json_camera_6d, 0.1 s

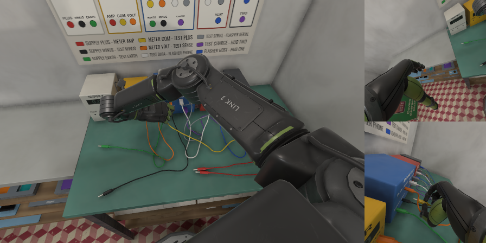R -61 -23 683, 33 30 90, 93 -24 -26, 0, tips 18 35 106, 20 55 108, 6 45 62, -10 43 56, -22 42 51. L -436 180 263, 0 65 76, 49 66 -57, 96, tips 15 12 123, 21 -106 124, 4 -106 125, -13 -107 122, -28 -104 102. Base. Head -29 49. Camera 576, 0 -65 -76
{"right": {"position": [-0.061, -0.023, 0.683], "rotation": [-0.139, -0.922, 0.360, 0.934, -0.243, -0.261], "gripper": 0.000, "thumb": [0.018, 0.035, 0.106], "index": [0.020, 0.055, 0.108], "middle": [0.006, 0.045, 0.062], "ring": [-0.010, 0.043, 0.056], "little": [-0.022, 0.042, 0.051]}, "left": {"position": [-0.436, 0.180, 0.263], "rotation": [0.873, -0.372, 0.315, 0.487, 0.663, -0.568], "gripper": 0.096, "thumb": [0.015, 0.012, 0.123], "index": [0.021, -0.106, 0.124], "middle": [0.004, -0.106, 0.125], "ring": [-0.013, -0.107, 0.122], "little": [-0.028, -0.104, 0.102]}, "base": [0.000, 0.000, 0.000], "head": [-0.510, 0.864]}

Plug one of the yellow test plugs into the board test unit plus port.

{"right": {"position": [-0.072, -0.027, 0.687], "rotation": [-0.103, -0.934, 0.343, 0.932, -0.211, -0.294], "gripper": 0.000, "thumb": [0.019, 0.046, 0.101], "index": [0.021, 0.044, 0.102], "middle": [0.006, 0.045, 0.063], "ring": [-0.010, 0.044, 0.055], "little": [-0.022, 0.041, 0.051]}, "left": {"position": [-0.436, 0.180, 0.263], "rotation": [0.873, -0.372, 0.315, 0.487, 0.663, -0.568], "gripper": 0.096, "thumb": [0.015, 0.012, 0.123], "index": [0.021, -0.106, 0.124], "middle": [0.004, -0.106, 0.125], "ring": [-0.013, -0.107, 0.122], "little": [-0.028, -0.104, 0.102]}, "base": [0.000, 0.000, 0.000], "head": [-0.510, 0.864]}
